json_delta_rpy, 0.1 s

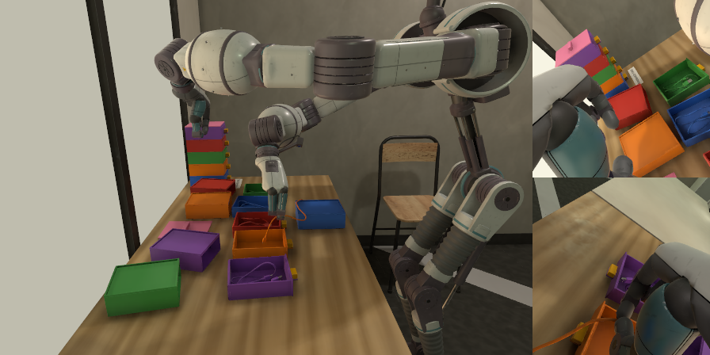R 589 303 105, -2 -1 -100, -5 100 -1, 0, tips 24 47 133, 28 65 136, 9 55 81. L 819 139 306, 0 0 -100, 2 100 0, 24, tips 24 -27 133, 25 -89 136, 9 -54 93. Base. Camera 589 1196 509, 3 -95 -31, -100 -3 -3

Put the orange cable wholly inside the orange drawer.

{"right": {"position": {"x": 11.9, "y": 1.2, "z": -6.2}}}
